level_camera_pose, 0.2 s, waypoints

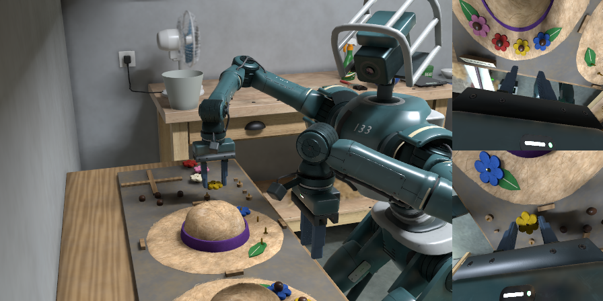R -42 565 1300, 0 100 0, -96 0 -27, 44. L 155 499 838, -1 100 1, -25 -1 97, 40. Base. Camera 639, -1 34 94, 100 2 0
R490641575500600500404500473044 L539625460499600501475499597040 B500500500

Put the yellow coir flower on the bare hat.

R500640565500600500404500473042
